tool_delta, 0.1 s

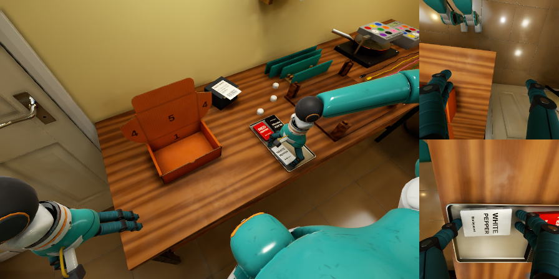R 270 611 370, 0 100 1, -53 -1 85, 93, tips 0 -56 145, 12 54 146, -12 54 147. L -231 437 52, 1 100 -1, -85 0 -52, 126, tips 0 75 146, 12 -74 147, -12 -74 147. Base. Camera 631, -1 82 58, 100 1 0

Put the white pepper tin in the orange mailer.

R500499504501500500484t500506500i500496500m500496500 L500500499t500500500i500500500m500500500 B500500500
